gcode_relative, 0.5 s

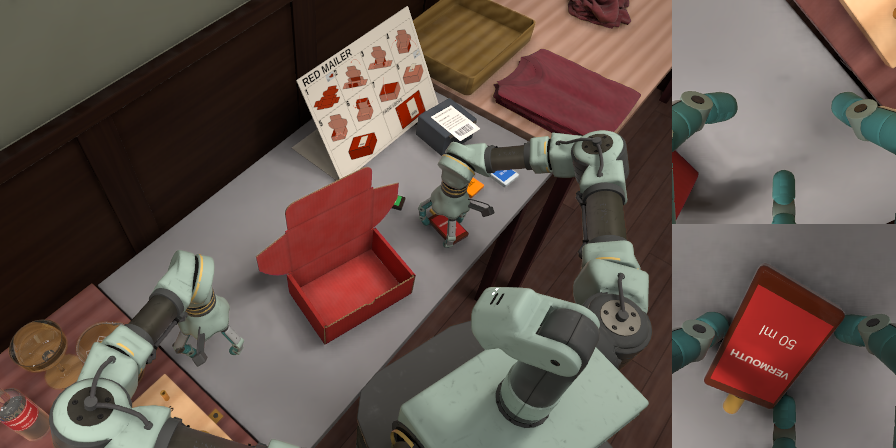R 509 -342 15, 0 0 -100, -1 100 0, 77, tips 0 -50 147, 40 23 147, -38 23 147. L 480 278 134, 0 0 -100, -3 100 0, 72, tips 0 44 147, 38 -22 147, -38 -22 147. Base. Camera -65 337 1185, 50 -32 -81, -54 -84 0

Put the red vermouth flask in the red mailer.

T1 G91 G1 X0.4 Y0.1 Z2.3 A0.0 B0.0 C0.0 S49.4
T1 M100 (thumb) 0.0 25.0 -3.4
T1 M100 (index) -13.9 -7.9 -5.7
T1 M100 (middle) 13.7 -8.9 -5.6
T2 G91 G1 X0.0 Y0.0 Z0.0 A0.0 B0.0 C0.0 S72.3
